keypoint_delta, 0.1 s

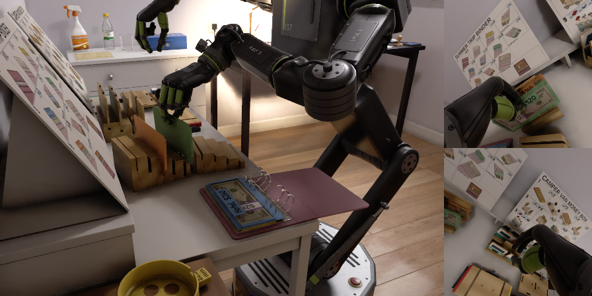R -192 171 1078, 0 100 0, -92 0 -39, 12, tips 15 34 124, 23 60 126, 6 61 125, -10 40 66, -21 39 59. L -115 288 818, -23 96 -13, 82 27 51, 0, tips 16 -42 124, 21 -58 126, 4 -57 126, -10 -40 66, -22 -39 59. Base. Camera 418, 0 41 91, 100 0 0

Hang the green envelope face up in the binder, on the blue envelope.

R500500500496500498505500502t500501500i499500500m500500500r500500500l500500500 L499460480514502507521507512t502485494i500509497m501509496r500500499l500500500 B500500500
